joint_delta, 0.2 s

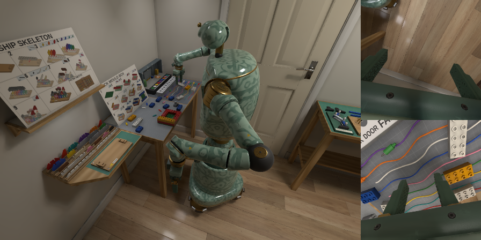R joints 38 88 -45 101 111 -88 -112, 393 -516 91, 0 0 -100, -49 -87 -1, 46. L joints -62 54 55 135 100 -101 44, 215 469 84, 0 -1 -100, 0 100 -1, 110. Torso joints 281. Base. Camera 121 941 792, 14 -78 -61, -98 -18 0

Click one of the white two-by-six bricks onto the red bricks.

R499489509373523497398500 L500501500500500500501500 B500500500
